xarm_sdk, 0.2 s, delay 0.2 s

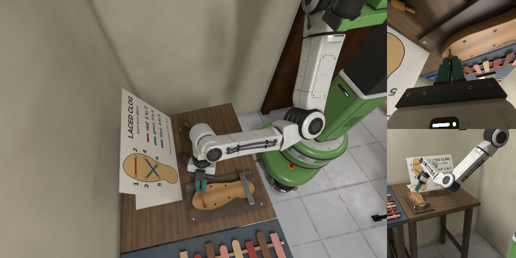R 768 339 79, 15 48 -86, -95 31 1, 11. Base. Camera 772 520 790, -2 -53 -85, -98 16 -7
arm.set_servo_cartesian([767.9, 338.7, 79.0, 179.6, 30.3, -108.5])
arm.set_gripper_position(98)
base.move(0.0, 0.0, 0.0)

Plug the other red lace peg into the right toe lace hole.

arm.set_servo_cartesian([767.7, 338.6, 68.9, 179.6, 30.4, -108.5])
arm.set_gripper_position(67)
base.move(0.1, 0.0, 0.0)
